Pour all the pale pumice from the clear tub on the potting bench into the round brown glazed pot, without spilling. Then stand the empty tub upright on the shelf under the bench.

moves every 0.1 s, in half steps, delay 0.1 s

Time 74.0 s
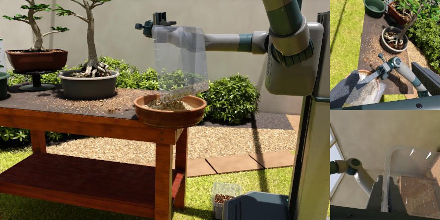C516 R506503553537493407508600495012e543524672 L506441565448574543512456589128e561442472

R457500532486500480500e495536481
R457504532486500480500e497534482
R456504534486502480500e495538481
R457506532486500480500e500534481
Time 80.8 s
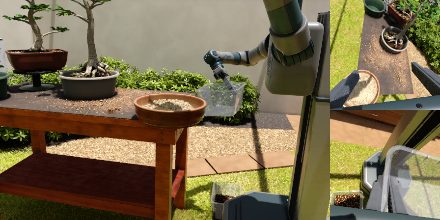C516 R603598662550574455459474412012e641551738 L506441566448574543512457589128e560442472

hold
hold
R501496498499500502500
R501496498
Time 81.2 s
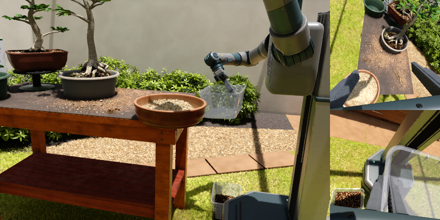C516 R603600663549575456461473412012e641551738 L506441566448574543512457589128e560442472

R501496498498500503500
R501502498e501498503 L502504497e498506503
R501512498e501510503 L502512497e498516503
R501524498e497524501 L502526497e498528503
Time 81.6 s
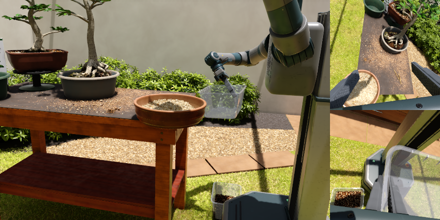C516 R603601663549575456462473412012e642551738 L506441566448574543512457589128e560442472

R499538497e497540501 L502538497e498540503
R499550497e498552499 L502552497e497552501
R501562498e498560499 L502564497e497560498
R501566498e501564498 L504568498e495564497
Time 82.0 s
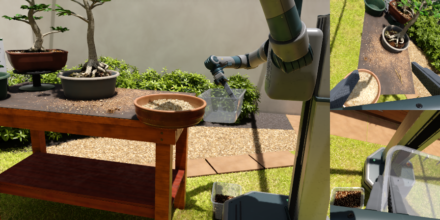C516 R603608663549575455462473412012e642558738 L506449566448574543512457589128e560450472

R501562498e500562500 L504564498e496562500
R501562498e500562500 L503562499e496562500
R501558498e500560500 L501560498e497560501
R501556498e500558500 L501556498e498558503
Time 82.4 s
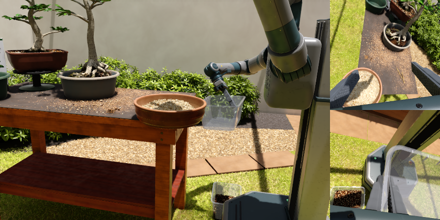C516 R603617663549575455462473412012e642566738 L506458566448574543512457589128e560457471

R501554498e498558499 L502556497e498558503
R501556498e498558499 L502556497e498558503
R501558498e498560499 L504558498e497560501
R501554498e498558499 L502556497e498558503
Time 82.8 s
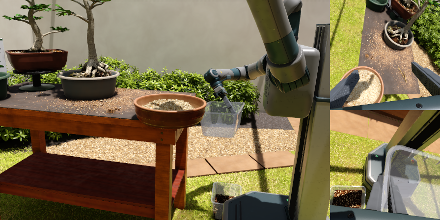C516 R603627663549575456462473412012e642575738 L506467566448574543512457589128e560466471

R501554498e498558499 L502556497e498558503
R501554498e500558500 L502556497e498558503
R501558498e500560500 L504558498e497560501
R501556498e498560499 L504558498e496558502
